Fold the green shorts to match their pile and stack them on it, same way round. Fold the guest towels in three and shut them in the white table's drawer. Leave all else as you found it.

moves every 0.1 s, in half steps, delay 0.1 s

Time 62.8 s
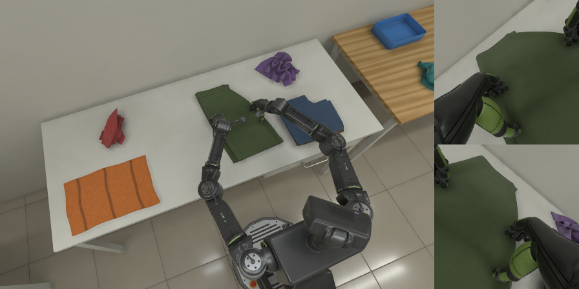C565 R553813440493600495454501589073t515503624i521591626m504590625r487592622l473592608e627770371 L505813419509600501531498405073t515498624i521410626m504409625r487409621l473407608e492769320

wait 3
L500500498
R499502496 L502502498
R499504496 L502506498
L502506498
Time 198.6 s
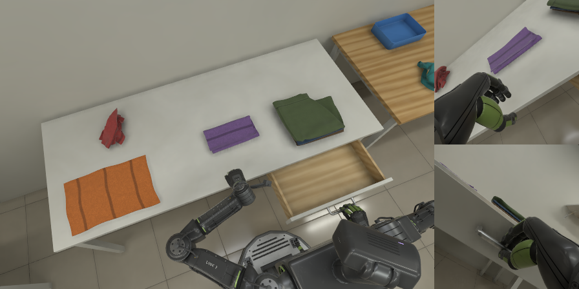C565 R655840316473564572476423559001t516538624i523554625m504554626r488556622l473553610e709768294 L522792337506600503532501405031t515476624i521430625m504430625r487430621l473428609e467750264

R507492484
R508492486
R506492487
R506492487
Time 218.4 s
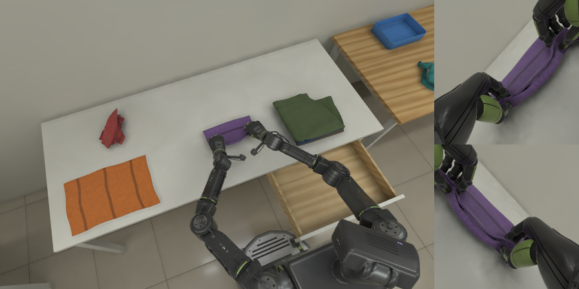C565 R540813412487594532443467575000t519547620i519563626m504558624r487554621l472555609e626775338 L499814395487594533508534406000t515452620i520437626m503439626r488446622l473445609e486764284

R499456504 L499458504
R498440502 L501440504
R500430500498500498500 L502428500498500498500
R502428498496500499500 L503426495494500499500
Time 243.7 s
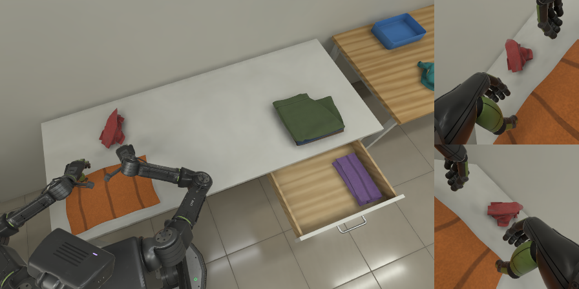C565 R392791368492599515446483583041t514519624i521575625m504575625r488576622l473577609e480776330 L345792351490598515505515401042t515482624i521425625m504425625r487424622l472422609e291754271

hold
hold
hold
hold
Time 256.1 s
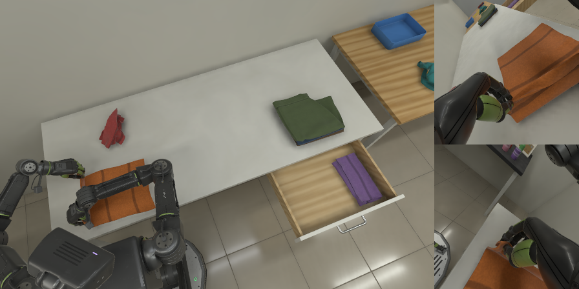C565 R354797299504600502406505466000t514552618i524561626m503560626r487555622l473555609e443760338 L334797348503600501406503466000t519452621i521439627m505445625r488449622l472447610e291753271

hold
hold
hold
R508498501500500502500r501498499l500499500 L508498501
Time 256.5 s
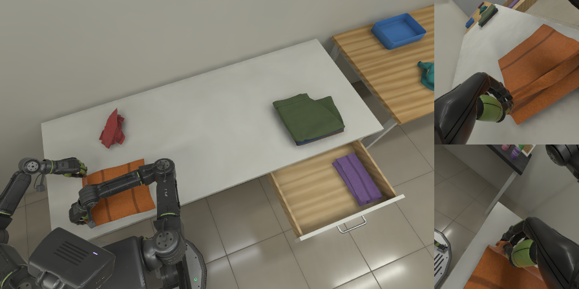C565 R356797300504600502406505467000t514552618i524561626m503560626r487555622l473555609e445760339 L336797349503600501406503466000t519452621i521439627m505445625r488449622l472447610e291753272

R515498503499500504500 L517500503500502500500
R524500508496502509500 L526500507502502500500
R530502511496502513500 L530502509502502500500
R532502510497502515500 L534502510502504500500
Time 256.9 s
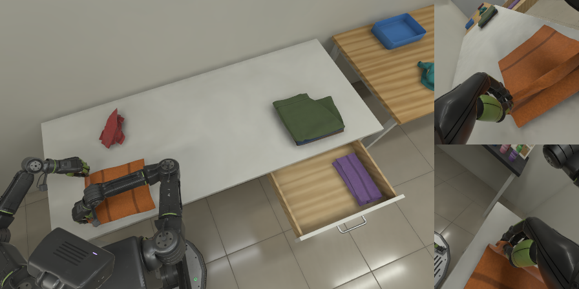C565 R359797301500600500405500467000t514552618i524561626m503560626r487554622l473554609e449762339 L340797350504600501406504467000t519452621i521439627m505445625r488449622l472447610e292753273

R532502508495502515500 L534504510502504498500
R532506508493502516500 L532506510
R532508508495502515500 L532508508502502498500
R530512509495502515500 L532514508502502498500
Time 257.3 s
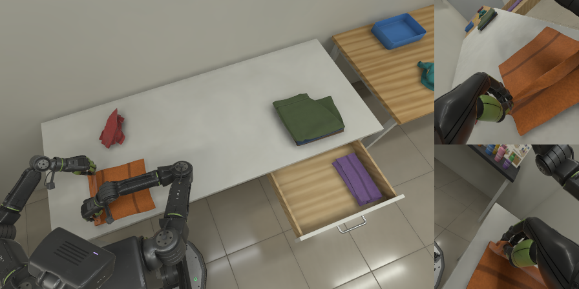C565 R365798303488599496406488469000t514552618i524561626m503561626r487554622l473554609e462766338 L347799353505600502405505469000t519452621i521439627m505445625r488449622l472447610e295755277

R528518507495502515500 L530518509501500496500
R526524507495500517500 L528522507501500494500
R525526505495500517500e559516479 L526524507503500493500
R528526507495502517500 L526526507503500495500
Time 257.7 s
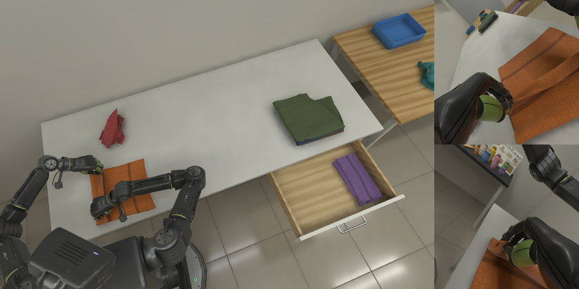C565 R370803305476597493408475470000t514552618i524561626m503561626r488554622l473554609e475771334 L353803355509600502405509470000t519452621i521439627m505445625r488449622l472447610e298758279

R528526509495502517500 L526524507503500495500
R521526506495500515500 L519524505503500495500
R511526504494500513500 L509524502503500495500e506512501
R502522500496500509500 L500520500
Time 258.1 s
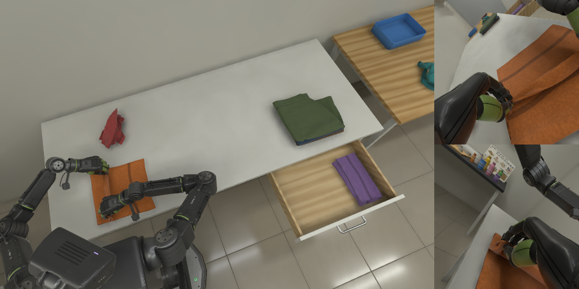C565 R375809306465593489412463471000t514553618i524561626m503561626r488554622l473554609e486773329 L358809356512599504406513470000t519452621i521439627m505445625r488449622l472447610e301762280

R498516498499500504500 L495516497
R497508496500500502500
hold
hold
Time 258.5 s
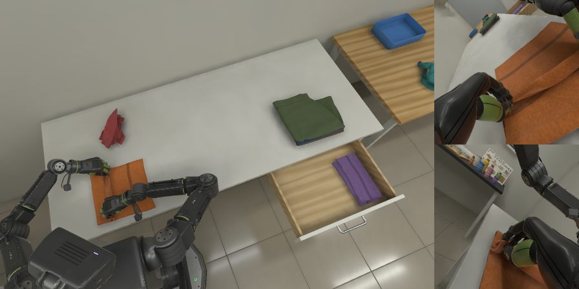C565 R374812306462592488413460471000t514553618i524561626m503561626r488554622l473554609e488775327 L357812356513599505406514470000t519452621i521439627m505445625r488449622l472447610e301764280

hold
hold
hold
R499498496
hold
hold
R500498498
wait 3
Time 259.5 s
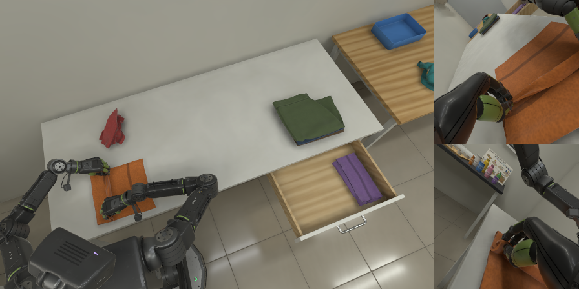C565 R374812306462592488413460471000t514552618i524561626m503561626r488554622l473554609e488776327 L357812356513599505406514470000t519452621i521439627m505445625r488449622l472447610e301763280

hold
R499498496
R497498496 L497498496498500500500
R495496495 L495498495498500502500
R493496495500500498500 L493498495
R491496496 L493498495498498502500
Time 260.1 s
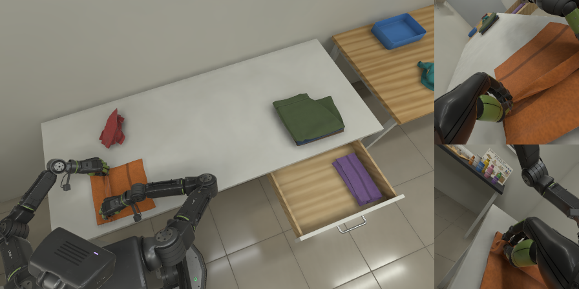C565 R373812306462592488413460471000t514552618i524561626m503561627r488554622l473554609e487776327 L356812356512599504406513470000t519452621i521439627m505445625r488449622l472447610e301763280

R491498496502500498500 L493498495498498502500
R493498495 L493498497498500502500
R495496495500500498500 L495500497
L499500496500500502500
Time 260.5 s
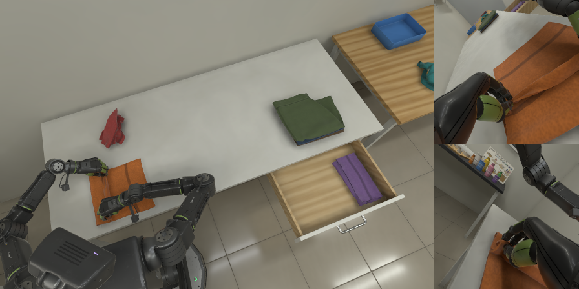C565 R372811305464592488412462471000t514552618i524561626m503561627r488554622l473554609e485776328 L355812355511599503406511469000t519452621i521439627m505445625r488449622l472447610e301763279

hold
L500498498
hold
R502498498502500500500t506523486i495475489
R500498498503500493500t504511494i496484493m502492495r500504500l499506501 L500498500498500502500t500483490i499518492m499503497r499494501l499494501
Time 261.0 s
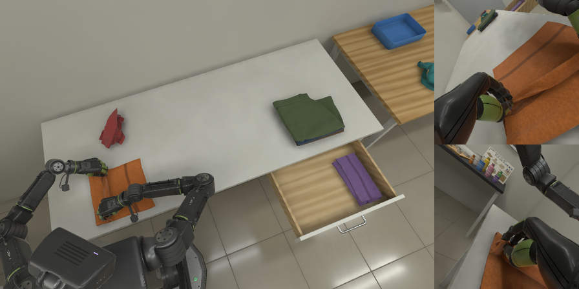C565 R371811305464593488412462471000t514552618i524561626m503561627r488554622l473554609e484776328 L355812355510599503406511469000t519452621i521439627m505445625r488449622l472447610e300762279

R497498496504500487500t501486503i496501498m501505498r500512500l499514501 L500496498499500504500t497510501i499500498m499489500r499483501l498486501
R495496495505500485500t501468506i497513499m501514499r500516500l500522500 L500496498499500504500t496529504i499487499m499480501r500479500l500478500
R497496494505500485500t502464506i497515499m501515499r500517500 L500496498499500504500t496532503i499485499m500480501l501485499
R497496496506500487500t501474503i498513500m501511500l501510499 L500494498499502504500t497524501i500487500r501490499l501491499
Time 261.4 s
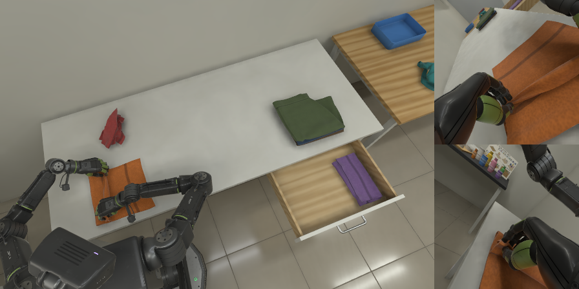C565 R371811305471595490409470471012t515539621i522565625m503567625r487565622l472569611e481776330 L354812355508600502405508469012t517462623i521435625m504435625r487434623l471433611e301762280

R498496498506500487500t500491500i499505500m500504500 L500494498499502504500t499508500i500496500m500497500l501494499
R497496496505500485500t499499500i500500501 L500494498499500504500t500501500
R497496496505500485500m500499500 L502494498499500504500
R497496496505498485500 L500496498499500504500t500499500
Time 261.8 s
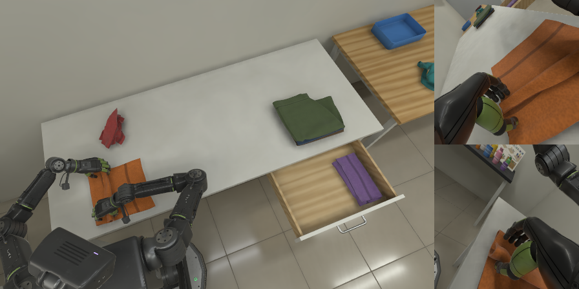C565 R371811305481598494407481470046t515516624i521577625m504577625r487576622l473578610e476774332 L354811355505600501405505469045t515484624i521423625m504424625r488424622l473422609e301760281

R497496496505498485500t500501500 L500496498499500506500
R497498496505500485500
R497498496506500487500 L502494498499500504500
R500496498504500491500
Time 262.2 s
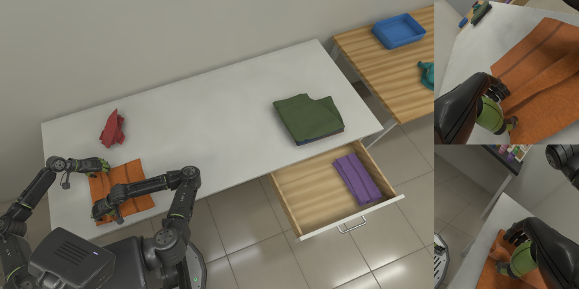C565 R370810305493600498405492469044t515517624i521576626m504576625r487576622l473578610e469772335 L354811355501600500405501469044t515483624i521424625m504424625r488424622l473421609e301759281

hold
hold
hold
R506500501 L506498501
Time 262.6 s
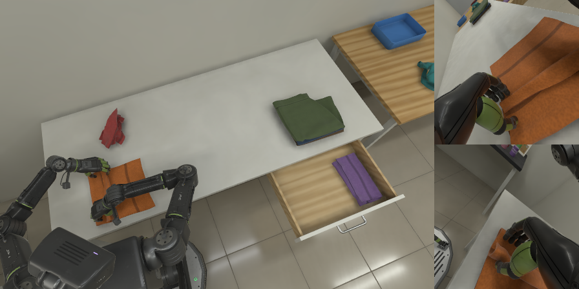C565 R370810305497600500405497469044t515517624i521576626m504576625r487576622l473578610e467770336 L353810355500600500405500469044t515483624i521424625m504424625r488424622l473421609e301759282

R513502502 L515498503
R519500505500500498500 L523500506
R526500507 L528500507
R530500509 L530500509
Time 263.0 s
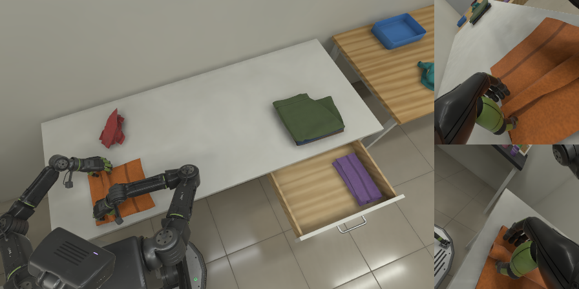C565 R373811306498600499405498469044t515517624i521576626m504576625r487576622l473578610e469770336 L357811356500600500405500469044t515483624i521424625m504424625r488424622l473421609e303759283

R532500508502500498500 L534498508
R532500510 L532498508
R530498509 L532498508
R530496507500500498500 L530496509e517494517
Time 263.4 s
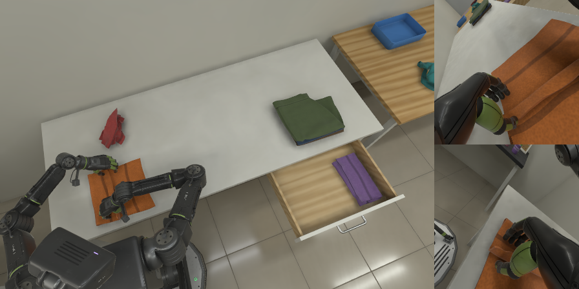C565 R380811308499600500405499469044t515517624i521576626m504576625r487576622l473578610e475769335 L363811358500600500405500469044t515483624i521424625m504424625r488424622l473421609e306760286

R528494509 L530494509e517492517
R528488509 L528486507502500500500
R526482507t500504500i500496499m500496500r500497500l499497500 L528480507t500496500i500504500m500503500r500503500l500504500
R526478507t501510499i500493499m500497500 L527476505t501489499i500506499m500503499r500506500l500506500
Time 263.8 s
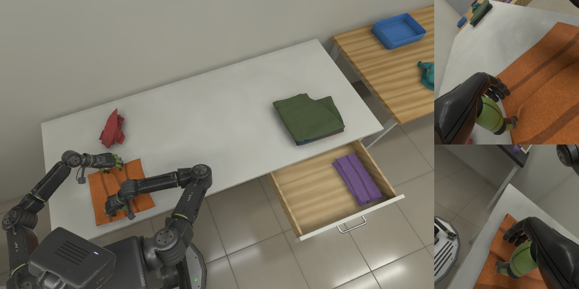C565 R386809310499600500405499469044t515517624i521576626m504576625r487576622l473578610e482767334 L370809360500600500405500469044t515483624i521424625m504424625r488424622l473421609e310758290

R526476507t500503500i500497500m500497500 L527476505t500497500i500503500m500503500r500503500l500503500
R526476507t501512498i500494499m500496499 L526476507t501488498i500506499m500504499r500505500l500505500
R528480507t500497500i500502500m500499500 L526478507t500503500i500499500m500501500r500499500l500499500
R527482505m500501500 L526480507t500504501
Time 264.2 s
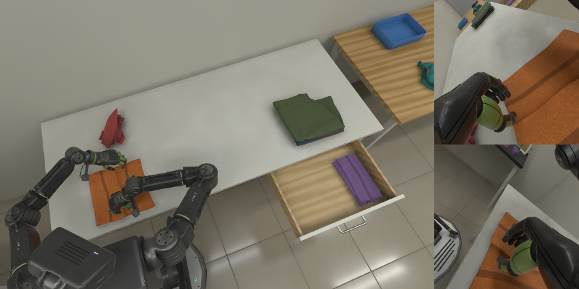C565 R392805312499600500405499469028t516527623i521569625m504571625r487573622l472576610e488763333 L376805362500600500405500469028t516473623i521431625m504429625r488430622l473428609e313756293

R526480507t499494501 L526480507
R524480508 L523480506
R523484506 L521482504
R517488503 L517486503
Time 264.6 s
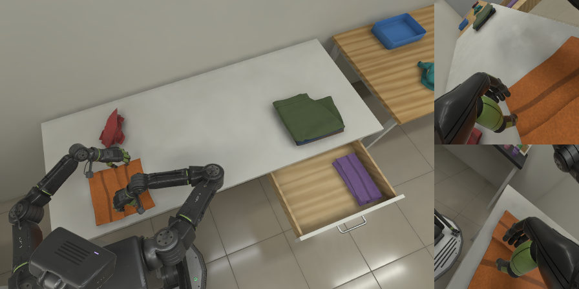C565 R398801314499600500405499469037t515521624i521573625m504573625r487573622l472576610e494760332 L381801364500600500405500469036t515479625i521428625m504428625r488427622l473425609e317754295

R511490502 L511490502
R506494499
hold
L500498498
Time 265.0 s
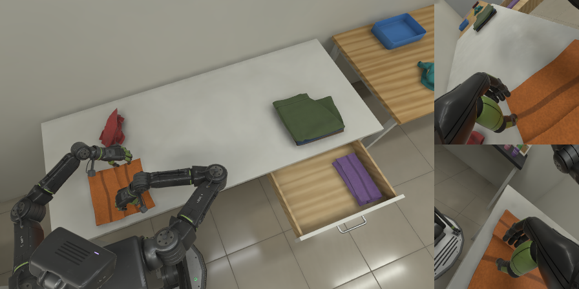C565 R400800314499600500405499469037t515521624i521573625m504573625r487573622l472576610e497758331 L383800365500600500405500469036t515479625i521428625m504428625r488427622l473425609e319754297

hold
R500498498t500501500r500499500l500498500 Lt500498500i500499501r500501500l500501500
R507498503t500506499i500498500m500499500 L504498499t500499500i500501501
R516500507502498500500t500501500i500501500m500501500 L513498504500498502500
R526504509t501507499i500497500m500498500 L520502509498498502500
R535506514500496502500t500498500i500499500m500499500e537484481 L525506512498496502500
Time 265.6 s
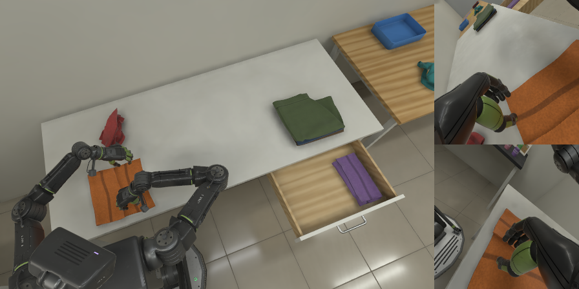C565 R402800315500600500405500469033t515525624i521572625m504572625r487572622l472574610e499758330 L384800365500600500405500469035t515478625i521428626m504428625r488428622l473426609e320753298

R537510515 L528510511498496502500
R535514516500496502500t500496501 L528512511501496504500
R533518514 L525516512501496504500e531498513
R529518513500496500500 L520520510499496504500e530498511
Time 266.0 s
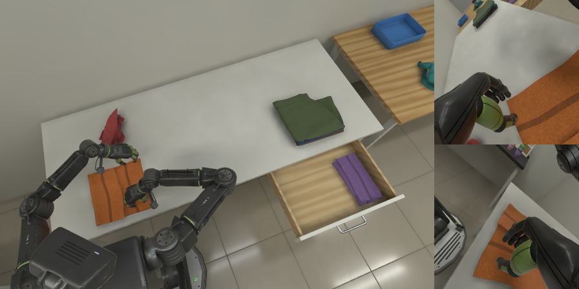C565 R410802318498600500406499466033t515523624i521571625m504571625r487572622l472574610e507755325 L390802368497600499406497466035t515478625i521429626m504428625r488428622l473426609e327753300

R524522510500496500500 L516522509498496502500e528502509
R520524509500496502500 L514526508500496502500
R513526506 L511528506500498502500
R511530504 L511530504
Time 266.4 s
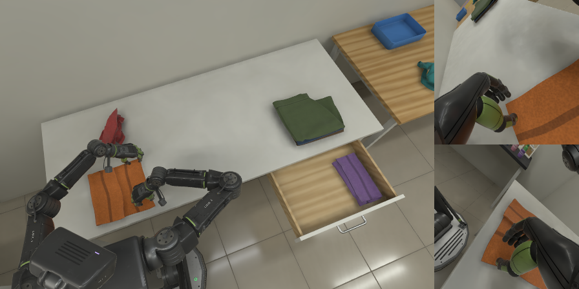C565 R415807321497600499407497463034t515522624i521571625m504571625r487572622l472574610e512755321 L394807370495600498407495463035t515478625i521429626m504428625r488428622l473426609e332754302

R506526501500500500500 L506526501500500502500
R504518501 L502518500500500502500
L500508500
R500500498
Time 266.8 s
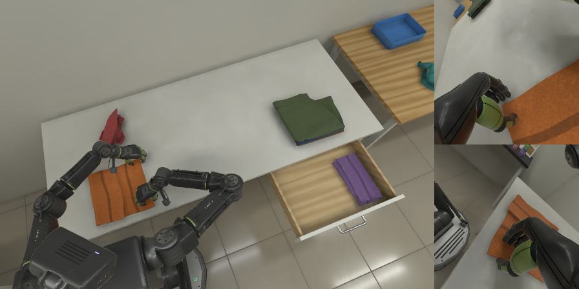C565 R417813322497600499407497463034t515522624i521571625m504571625r487572622l472574610e513757319 L396813371494600497407493463035t515478625i521429626m504428625r488428622l473426609e336756303

L499498496
hold
hold
hold
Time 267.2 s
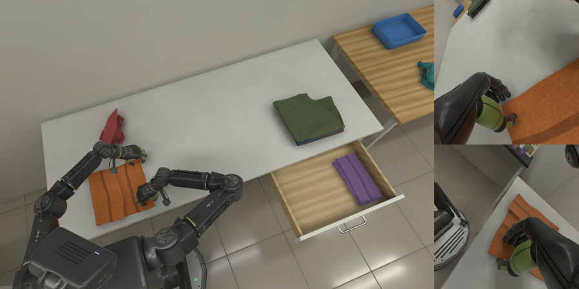C565 R417813322497600499407497463034t515522624i521571625m504571625r487572622l472574610e513757319 L396814371494600497407493463035t515478625i521429626m504428625r488428622l473426609e337757303

hold
L498498498
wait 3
R499500496
R499502496 L497500496
R500504498 L497504496
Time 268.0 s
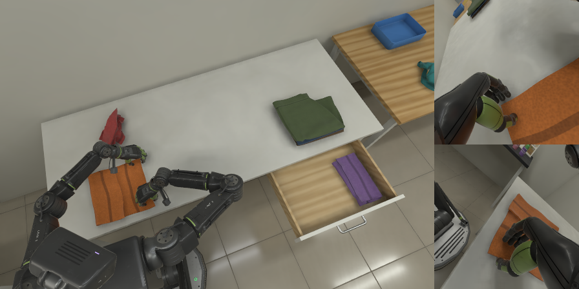C565 R417813322497600499407497463034t515522624i521571625m504571625r487572622l472574610e513757319 L396814372494600497407493463035t515478625i521429626m504428625r488428622l473426609e337757303

R498504498 L498506498
R498504498 L500504498
R498504498 L499504496
R500504498 L497506496
